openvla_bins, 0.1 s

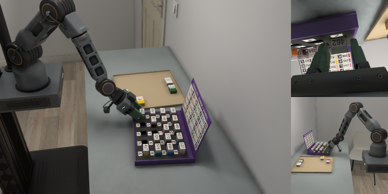R -36 64 1176, 67 56 48, -8 -59 80, 43. Base. Camera 804, 2 -81 -59

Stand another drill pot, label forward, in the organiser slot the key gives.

127 119 127 131 126 126 118 128 128 128
